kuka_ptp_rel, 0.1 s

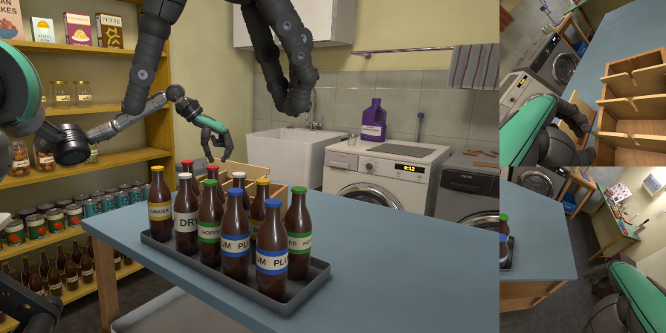R joints 122 83 -81 124 -91 91 -139, 399 -300 356, 0 0 -100, 100 0 0, 96, tips 15 -12 123, 21 106 124, 4 106 125, -13 107 122, -28 104 102. L joints 19 53 6 104 56 -78 2, 513 405 146, 5 -2 -100, -99 12 -5, 19, tips 15 -30 125, 23 -64 125, 7 -64 126, -10 -40 66, -21 -39 59. Torso joints 303. Base. Camera 359 -559 368, 25 94 -25, 97 -25 1

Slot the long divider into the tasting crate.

L: PTP_REL {A1 1.46, A2 -0.05, A3 -1.06, A4 -1.42, A5 -2.51, A6 -0.28, A7 3.08}
L: GRIP(19.2)
